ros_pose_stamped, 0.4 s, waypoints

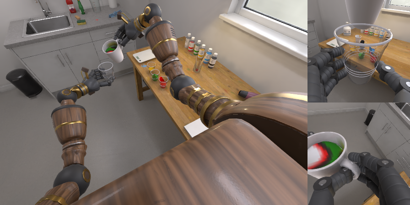R 816 -194 484, 55 57 -61, 83 -44 34, 0, tips 0 -8 143, 23 -8 140, 0 1 145, -23 2 144. L 740 -72 348, 49 -85 -21, -87 -50 0, 52, tips 0 38 145, 23 -34 146, 0 -31 147, -23 -27 147. Camera 118 -34 851, 54 -28 -80, -47 -89 0
right_pose: {position: {x: 0.8160, y: -0.1945, z: 0.4836}, orientation: {x: -0.728, y: -0.523, z: -0.436, w: 0.081}}
right_gripper: {position: 0.0000}
right_thumb: {thumb_x: 0.0000, thumb_y: -0.0084, thumb_z: 0.1426}
right_index: {index_x: 0.0230, index_y: -0.0080, index_z: 0.1404}
right_middle: {middle_x: 0.0000, middle_y: 0.0009, middle_z: 0.1453}
right_ring: {ring_x: -0.0230, ring_y: 0.0016, ring_z: 0.1445}
left_pose: {position: {x: 0.7403, y: -0.0723, z: 0.3482}, orientation: {x: 0.673, y: -0.389, z: 0.545, w: 0.315}}
left_gripper: {position: 0.0516}
left_thumb: {thumb_x: 0.0000, thumb_y: 0.0385, thumb_z: 0.1449}
left_index: {index_x: 0.0230, index_y: -0.0341, index_z: 0.1464}
left_middle: {middle_x: 0.0000, middle_y: -0.0308, middle_z: 0.1468}
left_ring: {ring_x: -0.0230, ring_y: -0.0269, ring_z: 0.1466}

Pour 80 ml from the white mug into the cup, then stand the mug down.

right_pose: {position: {x: 0.8158, y: -0.1719, z: 0.5001}, orientation: {x: -0.689, y: -0.586, z: -0.424, w: 0.044}}
right_gripper: {position: 0.0003}
right_thumb: {thumb_x: 0.0000, thumb_y: 0.0106, thumb_z: 0.1326}
right_index: {index_x: 0.0230, index_y: -0.0099, index_z: 0.1394}
right_middle: {middle_x: 0.0000, middle_y: -0.0109, middle_z: 0.1391}
right_ring: {ring_x: -0.0230, ring_y: -0.0107, ring_z: 0.1384}
left_pose: {position: {x: 0.7394, y: -0.0726, z: 0.3489}, orientation: {x: 0.673, y: -0.389, z: 0.545, w: 0.315}}
left_gripper: {position: 0.0371}
left_thumb: {thumb_x: 0.0000, thumb_y: 0.0330, thumb_z: 0.1441}
left_index: {index_x: 0.0230, index_y: -0.0316, index_z: 0.1463}
left_middle: {middle_x: 0.0000, middle_y: -0.0271, middle_z: 0.1463}
left_ring: {ring_x: -0.0230, ring_y: -0.0250, ring_z: 0.1458}
